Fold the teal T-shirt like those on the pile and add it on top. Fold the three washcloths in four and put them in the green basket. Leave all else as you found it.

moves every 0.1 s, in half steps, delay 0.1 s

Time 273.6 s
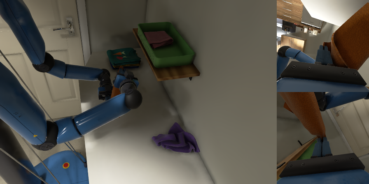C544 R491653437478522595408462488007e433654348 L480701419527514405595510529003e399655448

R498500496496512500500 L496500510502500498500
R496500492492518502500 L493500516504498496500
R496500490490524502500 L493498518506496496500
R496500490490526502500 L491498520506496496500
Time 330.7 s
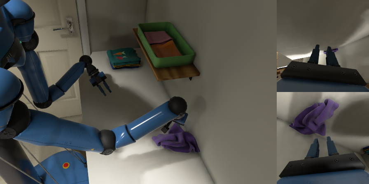C544 R560706408518591536411500545029e480684362 L470727473560565454578464550026e386714442

hold
hold
R502508504500502500500
R504516510
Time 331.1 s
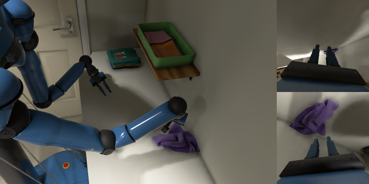C544 R560707408518591536411500545029e480684362 L470727472560565454578464550026e386713442

R503524518500504500500
R507530524500506498500
R507534526500508500500
R507534524500508500500
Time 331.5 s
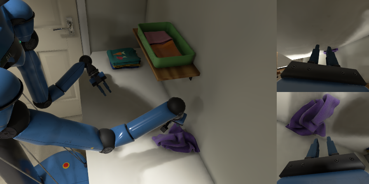C544 R561713413520592535413500549029e479684365 L470728472560565454578464550026e386713442

R507532524500506498500
R507532524500506500500
R509534524500506500500
R509534522500506498500
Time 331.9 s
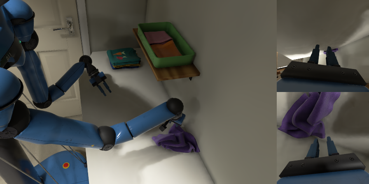C544 R563721418521592534415500553029e479683367 L470727472560565454578464550026e386713442

R509534518
R511534519500504500500
R511536519
R509538516500502500500
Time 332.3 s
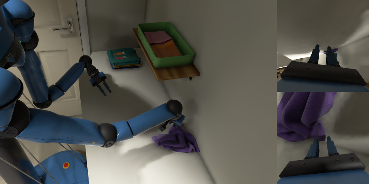C544 R565729423522592533417500556029e480681370 L470728472560565454578464550026e386713442

R507538512
R506538508
R504530506
R504520504
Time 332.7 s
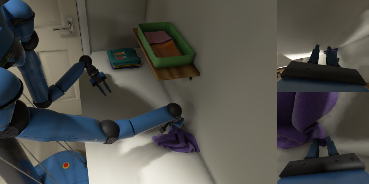C544 R567737425523592533417500556029e482678371 L470728472560565454578464550026e386713442

R502510502
hold
hold
R500502500500502500490
R500504500500502500490
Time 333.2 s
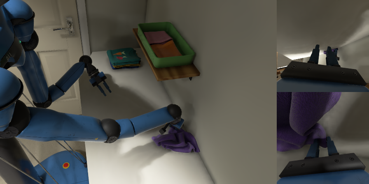C544 R567738425523592533417500556029e482678371 L470728472560565454578464550026e386713442

R498502502500500500490
R498502502500500500490
R498502502500500500491
R496500502500500500491
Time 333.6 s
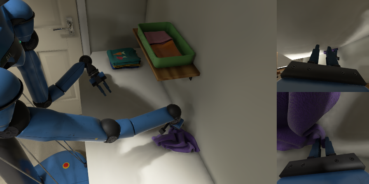C544 R567739426523591533418500557019e482678372 L470728472560565454578464550026e386713442

R496500502500500500494
R496502502502500500494
R498502502502500500494
hold
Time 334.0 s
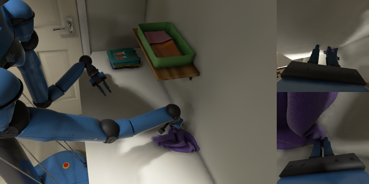C544 R566739426523591534418500557012e481679371 L470728472560565454578464550026e386713442

R500502500500500500495
R500502500500500500495
R500502500500500502495
hold
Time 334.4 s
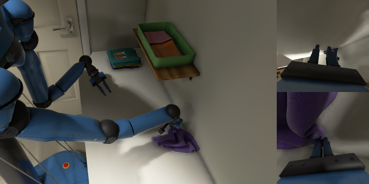C544 R566739426523591534418500557010e481679371 L470728472560565454578464550026e386713442

hold
hold
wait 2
R498490498
R494478494
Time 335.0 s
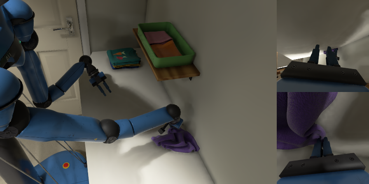C544 R566737426523591534418500557009e481679371 L470728472560565454578464550026e386713442

R489466487
R483456483
R477456479500498498500
R471460477
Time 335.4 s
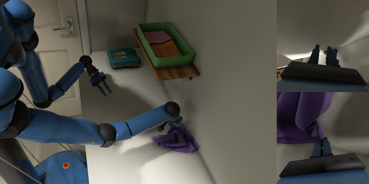C544 R562729422523591534417500556009e477685369 L470728472560565454578464550026e386713442

R467464474502498498500
R465466474504498498500
R465468476
R465468476502498500500
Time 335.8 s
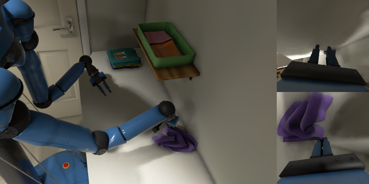C544 R555722417524590536417500555009e471692364 L470728472560565453578464550026e386713442

R465468474502498498500
R465468474502498498500
R465468474504498500500
R467468476504498500500
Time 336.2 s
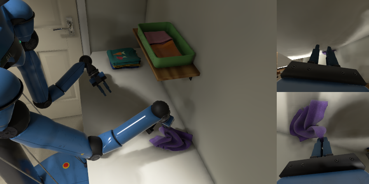C544 R547714411525589538416500554009e466696361 L470728472560565453578464550026e386713442

R473476481
R481484487500498498500
R490492494
hold
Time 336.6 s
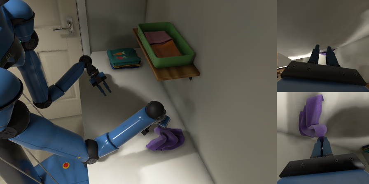C544 R543711408526588539415501553009e463698359 L470728472560565454578464550026e386713442

R500498500
hold
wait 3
R500494500 L500494500
R500484500e500484500 L500484500e502484502
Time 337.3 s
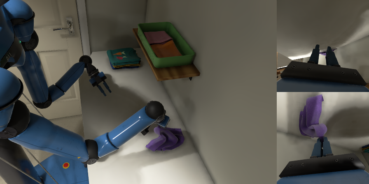C544 R543710408525588539415501553009e464698359 L470727472560565454578464550026e386713442

R500474500e500472500 L500474500e502470502
R500466500e500464500 L500466500e500462500
R498458500e502460500 L498458498e502462502
R498450500e504458500 L500450498e504460504
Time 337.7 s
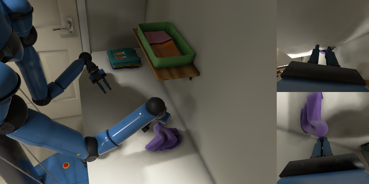C544 R543702408525588539415501553009e464691359 L470719472560565453579464550026e386706442

R500452500e504458500 L500452500e504460504
R500458500e502458500 L500458500e502460502
R500462500e500460500 L500462500e500460500
R498460500e500460500 L500462500e502460502
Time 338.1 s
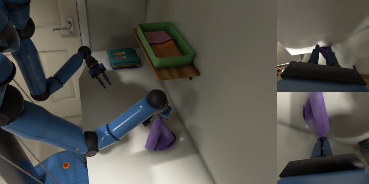C544 R543692408525588539415501553009e464682359 L470710472560565454579464550026e386697442

R498458498e500460500 L498460500e502460502
R500460498e500460500 L498460500e500460502
R500460500e500460500 L500460500e502460502
R500462500e500460500 L500460500e502460502
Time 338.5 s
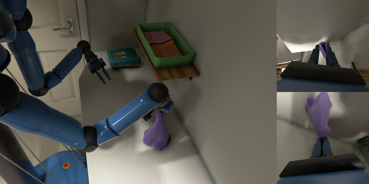C544 R543683408525588539415501553009e464673359 L470701472560565453579464550026e386688442

R500460500e500460500 L500460500e502460502
R500460500e500460500 L500462500e500460500
R500460500e500460500 L498460498e500460500
R498462500e500460500 L498462498e500460500
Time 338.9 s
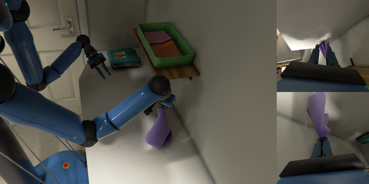C544 R543675408525588539415501553009e464664359 L470692472560565453579464550026e386679442

R498462500e500460500 L500462500e502460502
R500460500e500460500 L500460500e502460502
R500458500e502460500 L500458500e502460502
R500462500e500460500 L500462500e502460502
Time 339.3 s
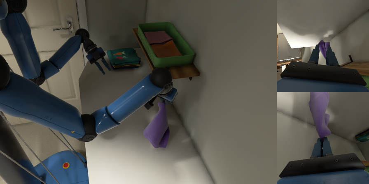C544 R543666408525588539415501553009e464655359 L470683472560565453579464550026e386671442

R500460500e500460500 L500460500e502460502
R498460500e500460500 L498460500e502460502
R498460500e500460500 L498460500e500460500
R500464500e498460498 L500464500e500460500
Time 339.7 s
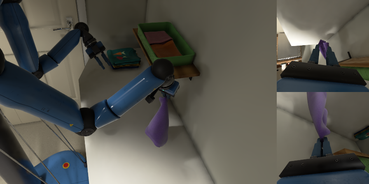C544 R543657408525588539415501553009e464646359 L470674472560565453579464550026e386662442

R500472500e496462498 L500472500e498460498
R500482498e496476498 L500484498e498474498
Re500490498 L500492500e500490500
R500498500
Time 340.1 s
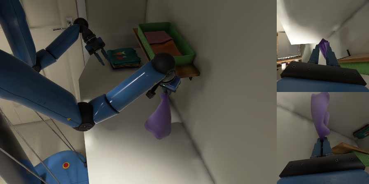C544 R543653408525588539415501553009e463641359 L470670472560565454578464550026e385656442

L500498500
hold
hold
hold
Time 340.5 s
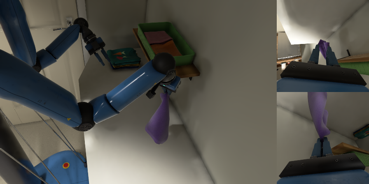C544 R543653408525588539415501553009e463641359 L470670472560565454578464550026e385656442

hold
hold
hold
hold
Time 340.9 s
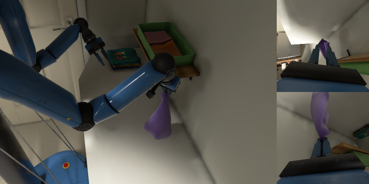C544 R543653408525588539415501553009e463641359 L470670472560565454578464550026e385656442

hold
hold
hold
hold
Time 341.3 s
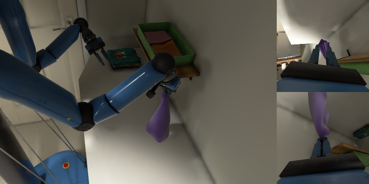C544 R543653408525588539415501553009e463641359 L470670472560565454578464550026e385656442

hold
hold
hold
hold
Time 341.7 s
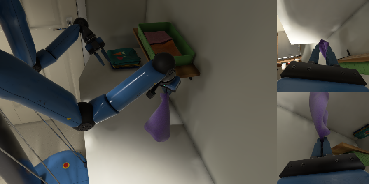C544 R543653408525588539415501553009e463641359 L470670472560565454578464550026e385656442

hold
hold
hold
hold
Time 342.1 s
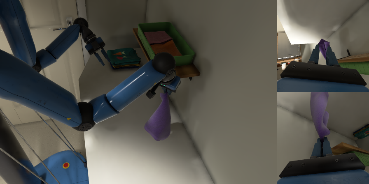C544 R543653408525588539415501553009e463641359 L470670472560565454578464550026e385656442

hold
hold
hold
hold
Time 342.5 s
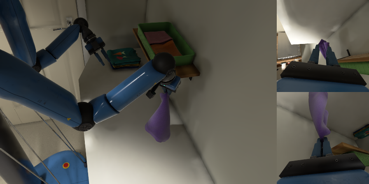C544 R543653408525588539415501553009e463641359 L470670472560565454578464550026e385656442

hold
hold
hold
hold
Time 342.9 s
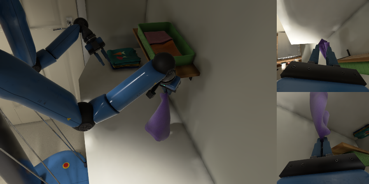C544 R543653408525588539415501553009e463641359 L470670472560565454578464550026e385656442

hold
hold
hold
hold
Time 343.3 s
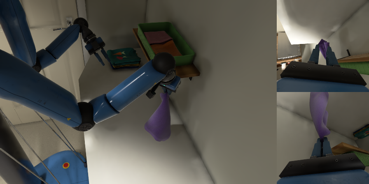C544 R543653408525588539415501553009e463641359 L470670472560565454578464550026e385656442

hold
hold
hold
hold
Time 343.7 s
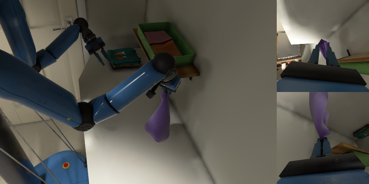C544 R543653408525588539415501553009e463641359 L470670472560565454578464550026e385656442

hold
hold
hold
hold
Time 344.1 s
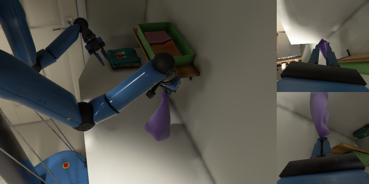C544 R543653408525588539415501553009e463641359 L470670472560565454578464550026e385656442

hold
hold
hold
hold
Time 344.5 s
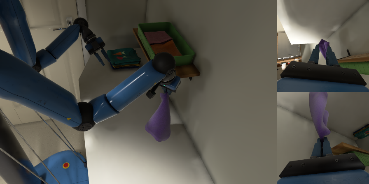C544 R543653408525588539415501553009e463641359 L470670472560565454578464550026e385656442

hold
hold
hold
hold
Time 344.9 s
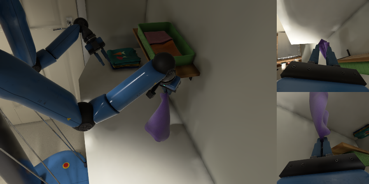C544 R543653408525588539415501553009e463641359 L470670472560565454578464550026e385656442

hold
hold
hold
hold
hold
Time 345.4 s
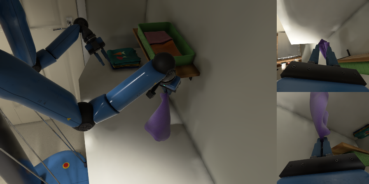C544 R543653408525588539415501553009e463641359 L470670472560565454578464550026e385656442

hold
hold
hold
hold
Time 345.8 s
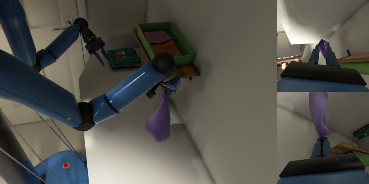C544 R543653408525588539415501553009e463641359 L470670472560565454578464550026e385656442

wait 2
R490498504504498498500 L500506498496502502500
R478498507508494496500 L500512498492504502500
R463498510514490495500 L500520496490506502500
R455498514518488493500 L498526494488508501500
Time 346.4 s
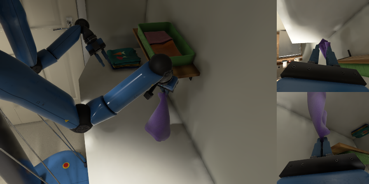C544 R538653409526585546413500550009e459644357 L470673472558563449580468550026e387656443

R451498514518488493500 L498528494488508503500
R451498514518488493500 L500528494488508503500
R451498516518488493500 L500528494486508503500
R453498516518486491500 L500528494486506503500
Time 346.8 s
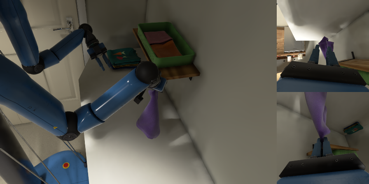C544 R527652413526576559409499541009e449649353 L470679470553559439584475548026e389656445

R453498518518486491500 L500528494488506503500
R453498520518488493500 L500528494488508503500
R457498520520488497500 L498524494490508504500
R461498520520488503500 L498518496492508504500
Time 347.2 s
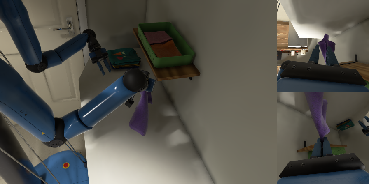C544 R517652417523565572405498532009e439653349 L470685469548554431587481545026e391656448

R465500520520488505500 L500516496492506504500
R467500522520488505500 L500518496492506506500
R467500522520488505500 L498518496494506506500
R465500524522488505500 L498518496494506504500
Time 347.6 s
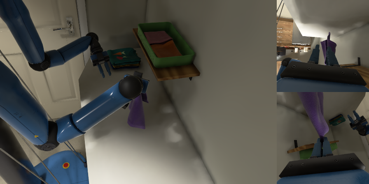C544 R510652422514554583403491523009e434654347 L470689468542551425590487542026e394656451

R463500522522488505500 L498518496494508504500
R463500522520488503500 L498516496494508504500
R467500522520490503500 L500516496492506506500
R467500522520490505500 L500518496492506506500
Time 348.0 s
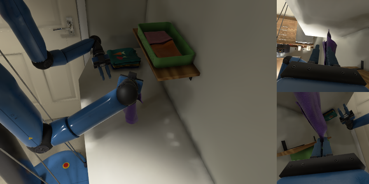C544 R502652427505541591402485512009e429655345 L470693467536548420592492537026e397655454

R465498522520488505500 L498518496494506504500
R465500522522488505500 L498518496494506504500
R465500522522488505500 L500518496492508506500
R465498520520488503500 L500516496494506506500
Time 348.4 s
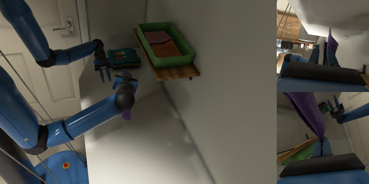C544 R494652432495525597402480501009e426656344 L470698466530544415595498533026e400654458

R473498515516492503500 L498512498496504504500
R481500511512494503500 L498508498496504502500
R490500506
hold
